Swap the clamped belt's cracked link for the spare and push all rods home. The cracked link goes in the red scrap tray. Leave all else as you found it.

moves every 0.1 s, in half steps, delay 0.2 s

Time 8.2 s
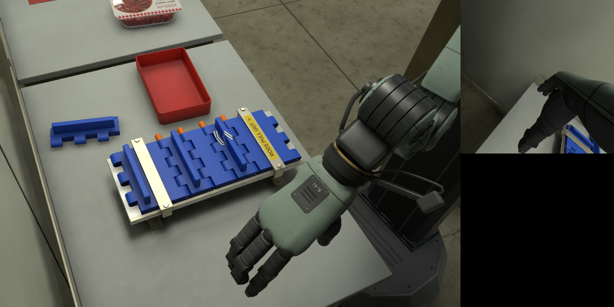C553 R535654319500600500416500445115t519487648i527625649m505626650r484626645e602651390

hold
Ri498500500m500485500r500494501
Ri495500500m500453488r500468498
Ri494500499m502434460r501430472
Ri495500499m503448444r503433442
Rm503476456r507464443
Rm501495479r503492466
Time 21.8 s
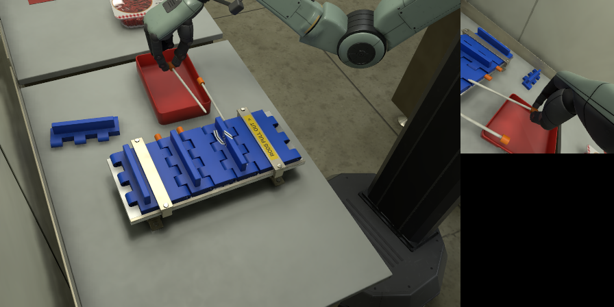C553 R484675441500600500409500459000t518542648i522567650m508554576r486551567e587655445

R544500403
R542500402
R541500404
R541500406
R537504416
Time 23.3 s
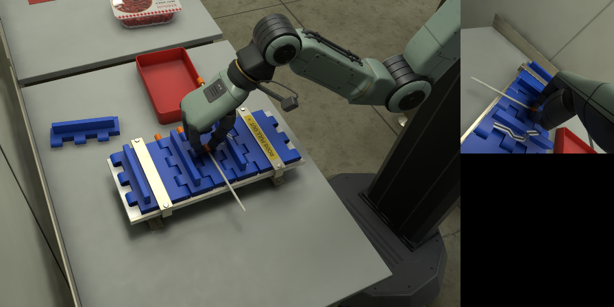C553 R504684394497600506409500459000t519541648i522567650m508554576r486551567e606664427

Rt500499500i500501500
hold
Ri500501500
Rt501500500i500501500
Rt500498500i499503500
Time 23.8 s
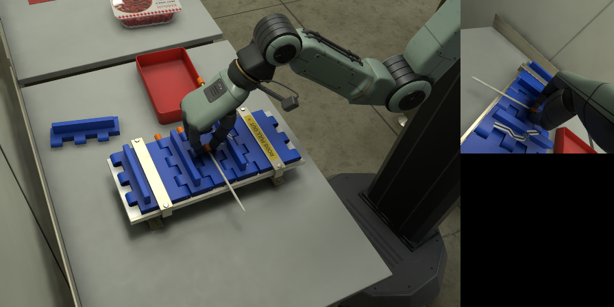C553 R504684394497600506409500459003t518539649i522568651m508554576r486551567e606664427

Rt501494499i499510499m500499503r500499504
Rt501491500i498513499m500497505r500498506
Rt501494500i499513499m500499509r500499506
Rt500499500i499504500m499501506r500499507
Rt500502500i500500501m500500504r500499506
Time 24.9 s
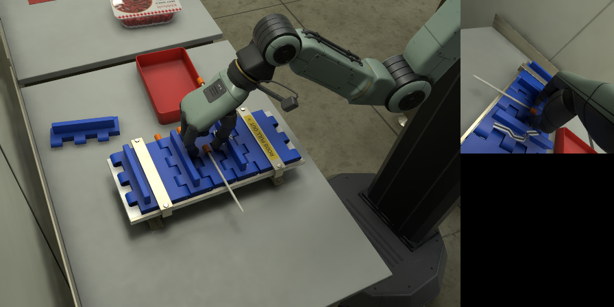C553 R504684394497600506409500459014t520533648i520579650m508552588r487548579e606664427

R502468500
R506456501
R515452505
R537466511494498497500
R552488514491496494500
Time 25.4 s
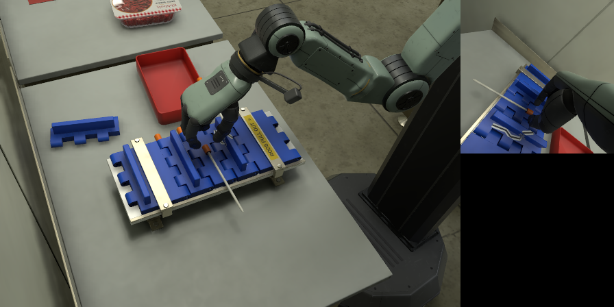C553 R505676394497600506409499459014t520533649i520578650m508553589r487548579e604663426

R548510514493496495500
R535524511494498497500
R519534506
R506536501
R502532500
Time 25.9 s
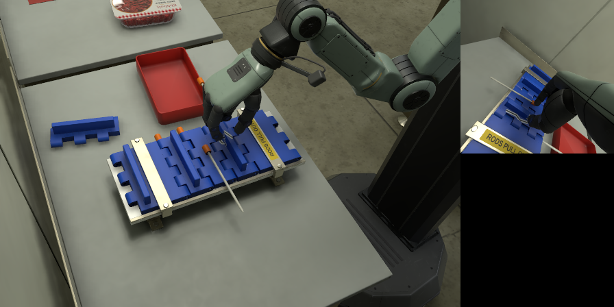C553 R516675397499600500410499457014t520533649i520578650m508553589r487548579e611666429

R500522500
R500512500
hold
hold
Rt500501500i500497500
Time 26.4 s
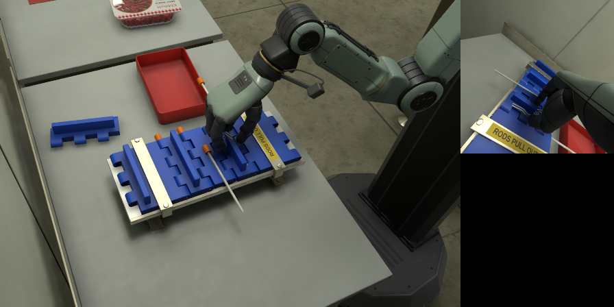C553 R517683397500600500410500457014t520533649i520578650m508553589r487548579e615668430

Rt500504500i501494500
hold
Rt500504500i501494500
Rt500504500i501494500
Ri500494500
Rt500504500i500499499
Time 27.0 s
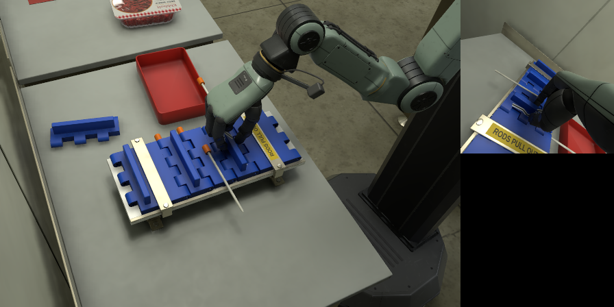C553 R517683397500600500410500457007t520537649i522572650m507553589r487548579e615668430

Rt500504500i500500499
Rt500504500
Rt500505498i501491498m500499499
Rt501512496i503483495m501500496r500500497
Rt502518493i504477491
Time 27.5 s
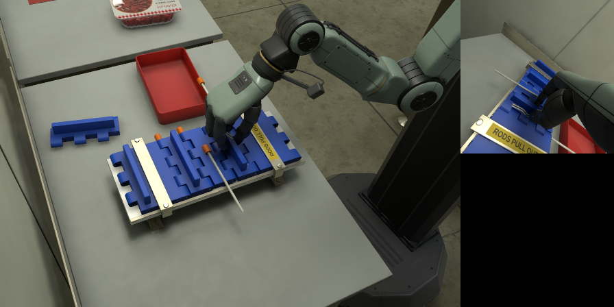C553 R517683397500600500410500457001t520542649i522570650m507553590r487548579e615668430

R502498500i504479492m500500496r500500496
R502488500t501519493i503479492m500500496r500500497
R502476500t501518494m500500496r500500497
R500456500m500500496r500500497
R497440506m500500496r500501497
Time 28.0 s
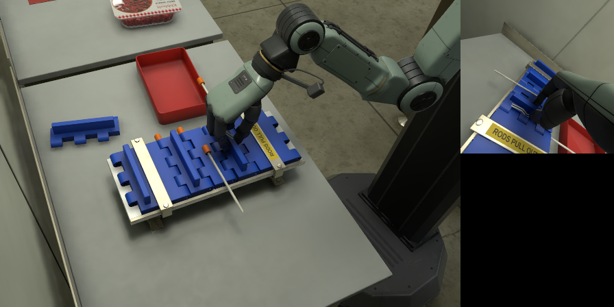C553 R517681397499600500410500457000t521542648i523568650m508553583r487549574e614667430

R485434524
R475442544m500500497r500501497
R461464566500502498500
R450488580500504498500t503519493m500501497r500501497
R448500586
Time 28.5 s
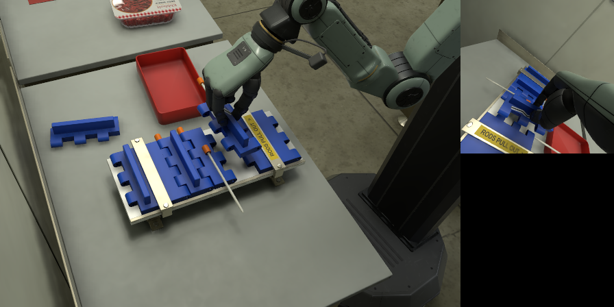C553 R513666404499600500410499457000t519542648i522567650m508553578r487550570e603663432

R448502588500502500500
R448502588500504502500
R448500586500504502500
R448502586502504500500
R448502586
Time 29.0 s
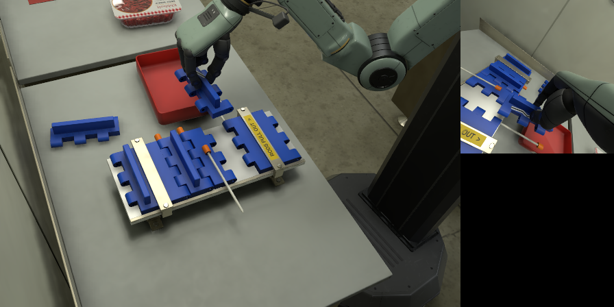C553 R498667428500600499408500460000t519542648i522567650m508554576r487551568e593658441

R451504582500502502500
R454506577500504502500
R463514562
R473524546
R485528526t504519494i503480492r500501500
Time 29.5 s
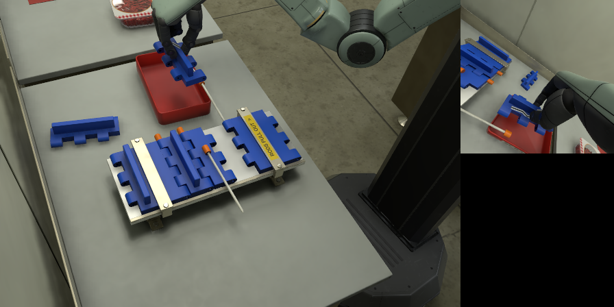C553 R484668451501600499407500463000t519542648i522567650m508554576r487551568e584651451

R494524509502502502500
R500514502
hold
R500498498
hold
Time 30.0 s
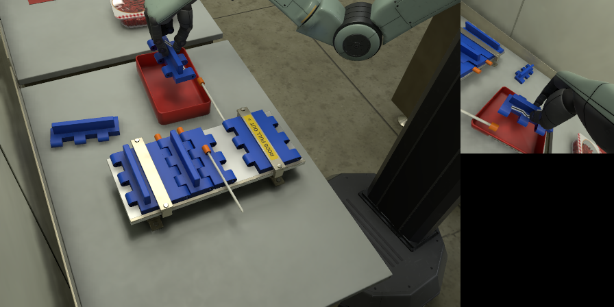C553 R481674456500600500407500463000t519542648i522567650m508554576r487551568e584652452

hold
hold
R503520496500504500500
R504542493500508500500
R504556493500506500500
R501556496
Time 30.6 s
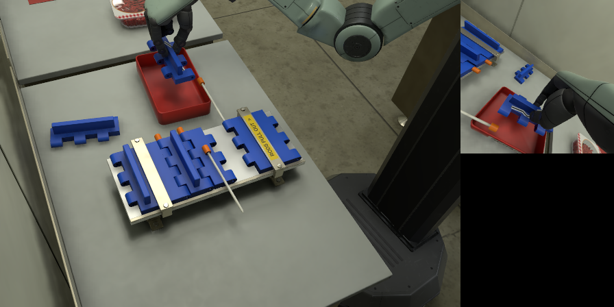C553 R482678455500600500406500465000t519542648i522567650m508554576r487552568e586653451

R500556498
R500548500
R500536500
R500524500
R502518498
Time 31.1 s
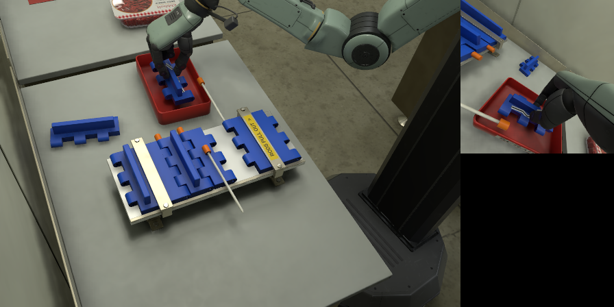C553 R482692455500600500406500467000t519542648i522567650m508554576r487552568e590656450

R502512498
R500506500
Rt505519493
hold
hold
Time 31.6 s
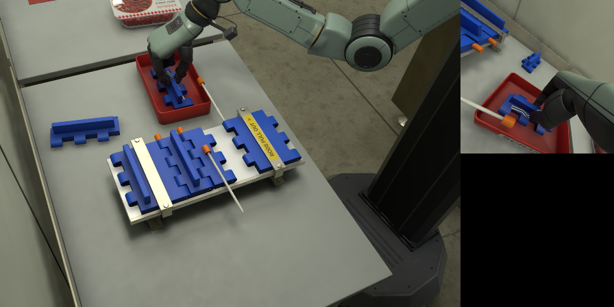C553 R482697455500600500406500467000t519542648i522567650m508554576r487552568e591656449

Rt502510497i502490497
Rt499500500i500501500
hold
Rt500499500
Ri500500499
Rt501499500i500501500
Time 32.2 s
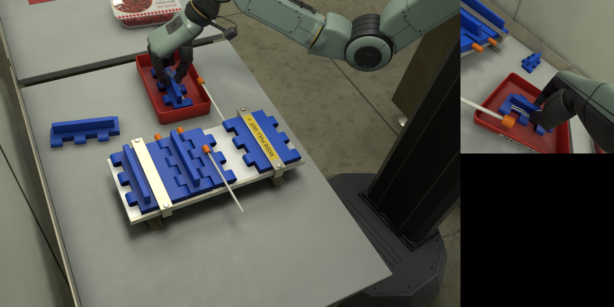C553 R482697455500600500406500467003t519540649i522569650m508554576r487552568e591656449

Rt500496500i499505500m500500501r500500501
Rt500493500i498510500m500500502r500498505
Rt500495500i499507500m500499508r500499506
Rt500499500m500499505r500499506
Rt500502500m500499508r500499506
Rm500500506r500498505
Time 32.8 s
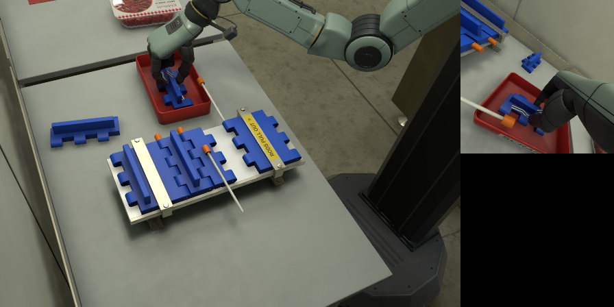C553 R482697455500600500406500467013t519534649i521577650m508553581r487550573e591656449

Ri500499500m500500506r500499504
hold
R500492500m500500502
R500480500
R500466500
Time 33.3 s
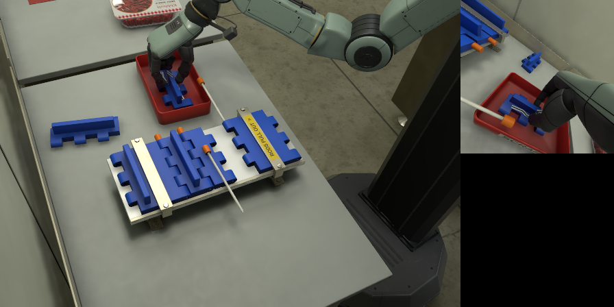C553 R482697455500600500406500467010t519536649i521577650m508552589r487549579e591656449

R500452500
R500446500
R502448498
R500456498
R500466500
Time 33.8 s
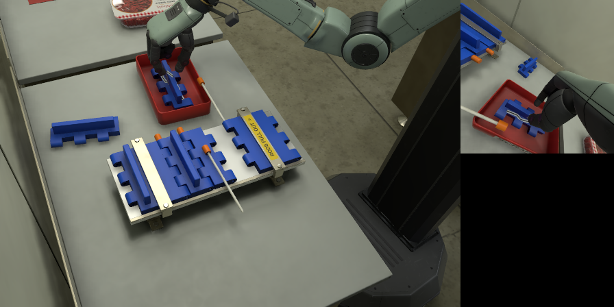C553 R482685455499600500406499467010t519536649i521577650m508552589r487549579e588655450

R500478500
R500490500
R500498500
hold
hold
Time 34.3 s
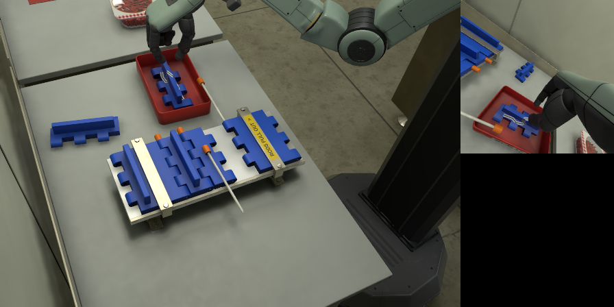C553 R482678455500600500406500467010t519536649i521577650m508552589r487549579e586653450

Rt500498500i500503500m500500501
Rt500489502i500515502m499501510
Rt500472503i504531503m498517541
Rt500461500i508539499m496549555
Rt501466497i506532496m500566544
Rt500478496i506518496m502549518
Rm503526502
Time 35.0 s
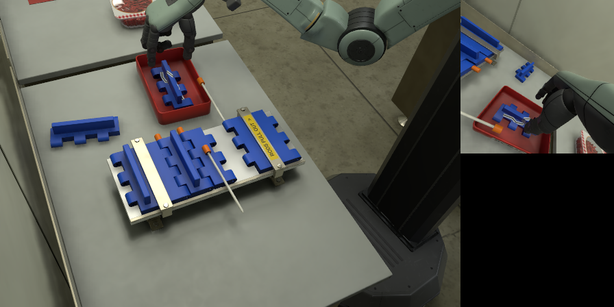C553 R482678455500600500406500467077t519503651i526613652m505583642r487549579e586653450

Rm502512500
hold
Ri500499500m500498500
R493500495498512502500t500503501i500496501m500492500
R485500485493526503500t500507501i500493501m500489500
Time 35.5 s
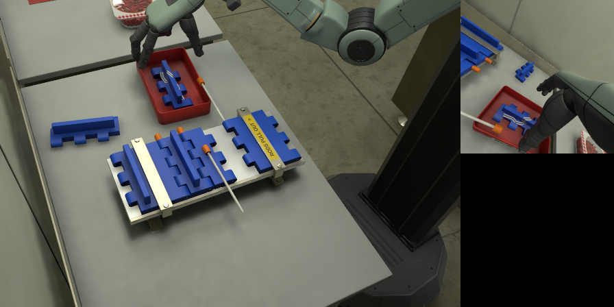C553 R482678455500600500406500467115t519487648i530625649m508625650r487549579e586653450

R482500478491532504500t500510501i501491500m500490500
R480500480491534506500t500511500i501490500m500490500
R480500480491534506500t500510500i500490500m500490500
R482498480491534506500t500510500i500490500m500489500
R482500480491534506500t500510500i500490500m500489500
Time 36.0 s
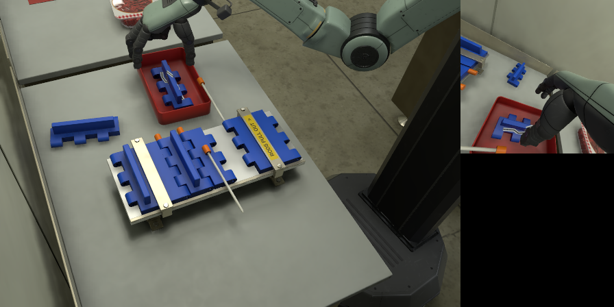C553 R477678450495600493400495493092t519500649i531612650m508609650r487549579e588655446

R482502480491534504500t500511500i500490500m500489500
R480500478493534505500t500510500i500490500m500489500
R480500478493534507500t500510500i500489500m500489500
R482502478491534506500t500510500i500489500m500489500
R482502480491534504500t500509500i500489500m500495500
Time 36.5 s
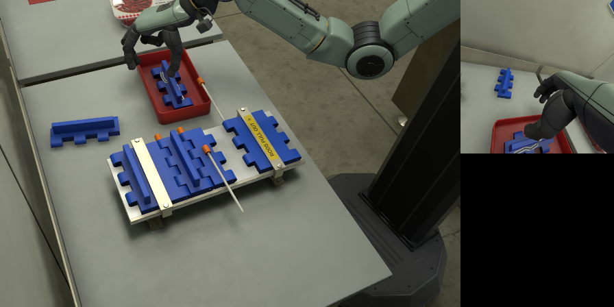C553 R471678444487598487404491527059t519516649i531596650m508591650r487549579e589656440

R480502480491534504500t500510500i500494500m500496500
R480504478491534506500t500503500i500495500m500498500
R482506478491534506500t500504500
R482504478493534505500t500502499i500497499m500498499
R482504480493534505500t500501500i500499500m500499500
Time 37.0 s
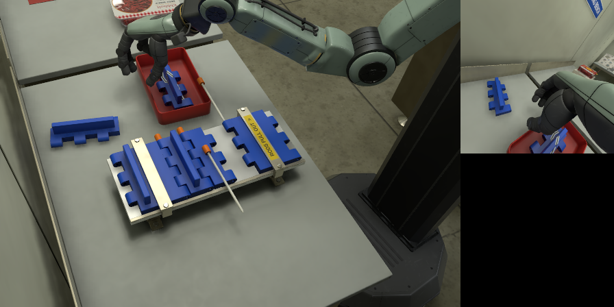C553 R466679438478596484417490555037t519528649i531584650m508583650r487549579e587655436

R482506480491534506500t500501500i500501500m500501500
R480508476491532506500t500501500i500501500m500501500
R479508473491532504500
R472514468491534504500
R465520462491534504500
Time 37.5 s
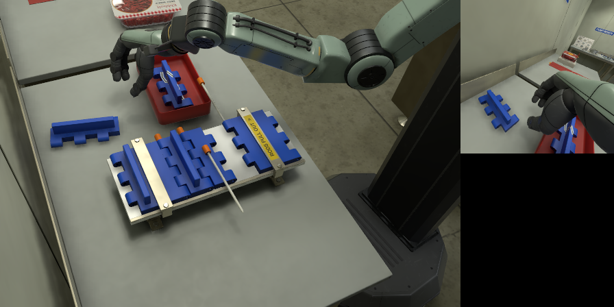C553 R459681432467593485442493581033t519530649i531582650m508582650r487549579e581651428

R463522460491532504500
R465522462491530504500
R473518470493526505500
R482514478495520503500
R490508488498510502500
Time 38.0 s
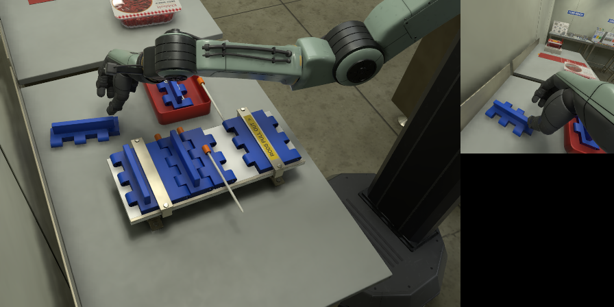C553 R450687422459591488470499595033t519530648i531582650m508582649r487549579e569638419

R497502495
hold
hold
R500502500
R494516499
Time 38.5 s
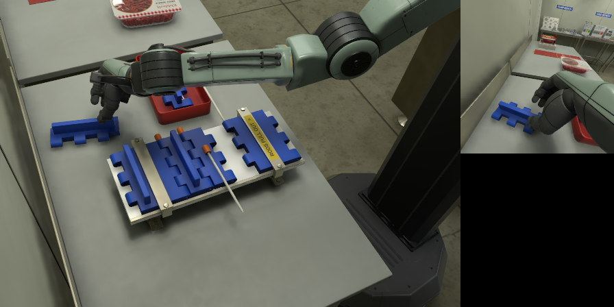C553 R448688420457590490476500597033t519530648i531582650m508582649r487549579e567635417

R489528496500502500500
R487532493
R485530493
R489526494
R493516496
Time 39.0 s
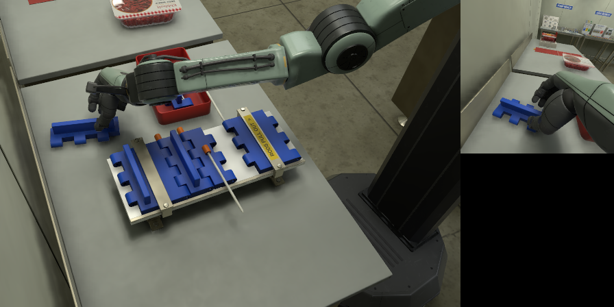C553 R445695418457590490477500597033t519530648i531582650m508582649r487549579e562628416

R496508497
hold
hold
hold
Rt500503500i500497500m500497500
Rt500505500i500496500m500496500
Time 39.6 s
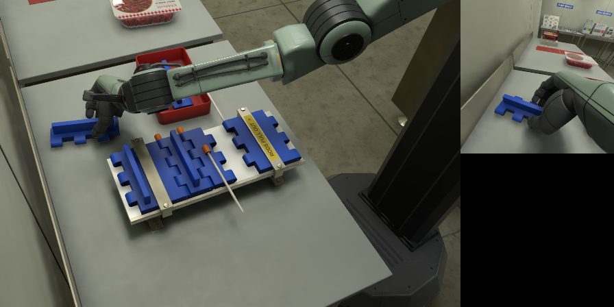C553 R444698418457590490477500597033t519530648i531582650m508582649r487549579e559624415

Ri500496500m500496500
Rt500504500i500496500m500496500
Rt500503500i500496500m500496500
Rt500503500i500496500m500496500
Rt500504500i500496500m500496500
Rt500504500i500496500m500496500
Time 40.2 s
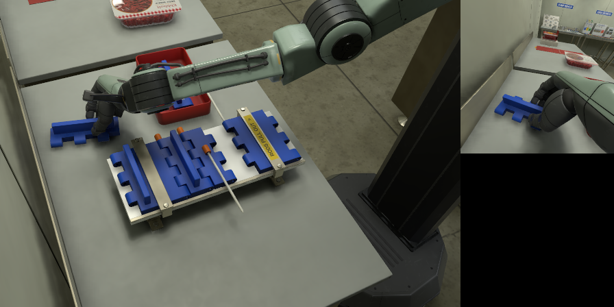C553 R444698418457590490477500597021t520536648i531576650m508576650r487549579e559624415

Rt500504500i500495500m500496500
Rt500504500i500495500m500495500
Rt500504500i500495500m500495500
Rt500501500i500499500m500500499
Rt500508497i499496498m500498498r500500499
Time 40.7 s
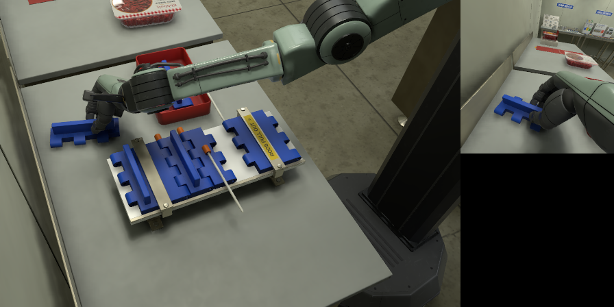C553 R444697418457590490477500597010t520541649i531570650m508570650r487549579e559624415

Rt501516495i498493497m499494497r500500496
Rt502520492i498490496m499491496
Rt502519493r500500496
R500490500i498490496r500500497
R500474500r500500497
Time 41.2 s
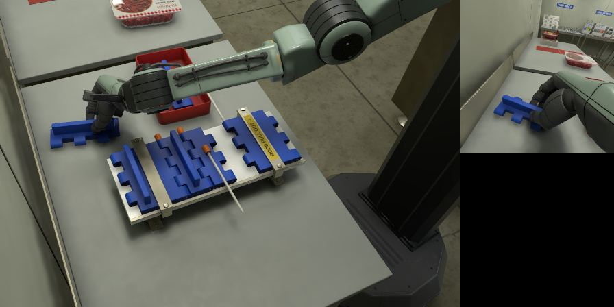C553 R444698418457590490477500597007t520543648i531569650m508569649r487549576e559624415

R500462500r500501497
R500456500
R502460500r500501497
R500470500
R500480502r500501497
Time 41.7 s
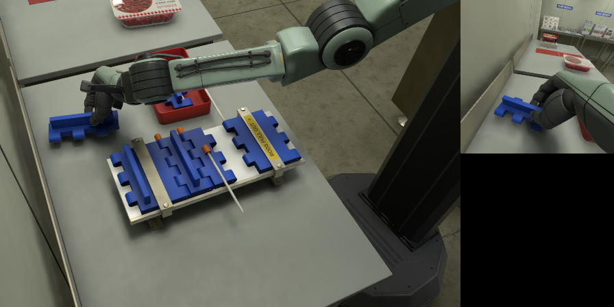C553 R444690418457590490477500597007t519543648i530569650m508569649r487550571e562628416

hold
R500498500
Rr500501499
hold
R504488499500494500500
